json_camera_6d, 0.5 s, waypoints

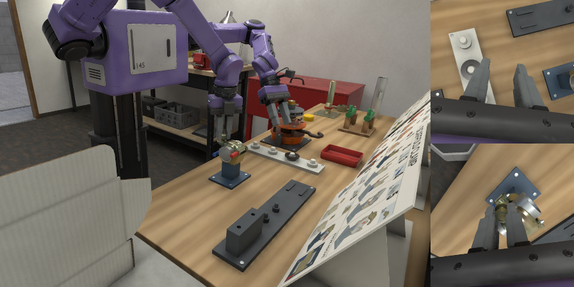R 25 -28 883, -4 92 40, 96 -7 26, 16. L 222 -74 958, 24 96 -16, -89 15 -43, 36. Base. Camera 460, 4 -92 -39
{"right": {"position": [0.025, -0.028, 0.883], "rotation": [-0.266, -0.392, 0.881, 0.963, -0.073, 0.258], "gripper": 0.016}, "left": {"position": [0.222, -0.074, 0.958], "rotation": [0.384, -0.247, -0.889, -0.893, 0.146, -0.426], "gripper": 0.036}, "base": [0.000, 0.000, 0.000]}

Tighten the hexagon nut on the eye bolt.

{"right": {"position": [0.025, -0.028, 0.883], "rotation": [-0.930, -0.173, 0.325, 0.367, -0.355, 0.860], "gripper": 0.027}, "left": {"position": [0.223, -0.074, 0.958], "rotation": [0.385, -0.247, -0.889, -0.893, 0.146, -0.426], "gripper": 0.036}, "base": [0.000, 0.000, 0.000]}
